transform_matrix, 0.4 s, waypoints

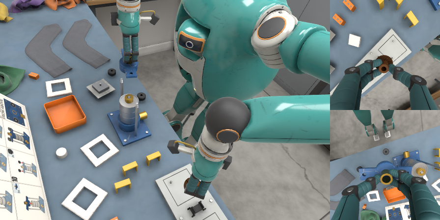R 345 -12 198, -1 0 -100, 20 98 0, 15, tips 0 -16 144, 12 17 146, -12 16 146. L 336 397 122, 0 0 -100, -70 -71 0, 11, tips 0 14 145, 12 -14 146, -12 -14 146. Base. Camera 560 542 629, -38 -55 -75, -88 45 12
right matrix: -0.980 0.200 -0.005 0.345 0.200 0.980 -0.004 -0.012 0.004 -0.004 -1.000 0.198; gripper: 0.015; thumb: 0.000 -0.016 0.144; index: 0.012 0.017 0.146; middle: -0.012 0.016 0.146
left matrix: 0.712 -0.703 -0.004 0.336 -0.703 -0.712 -0.001 0.397 -0.003 0.004 -1.000 0.122; gripper: 0.011; thumb: 0.000 0.014 0.145; index: 0.012 -0.014 0.146; middle: -0.012 -0.014 0.146
base: 0.000 0.000 0.000

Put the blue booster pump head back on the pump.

right matrix: -1.000 -0.010 0.001 0.381 -0.010 1.000 -0.004 0.083 0.000 -0.004 -1.000 0.238; gripper: 0.000; thumb: 0.000 0.013 0.127; index: 0.012 -0.009 0.135; middle: -0.012 -0.010 0.134
left matrix: 0.712 -0.702 -0.004 0.335 -0.702 -0.712 -0.001 0.398 -0.002 0.004 -1.000 0.122; gripper: 0.000; thumb: 0.000 -0.001 0.138; index: 0.012 -0.002 0.141; middle: -0.012 -0.002 0.141
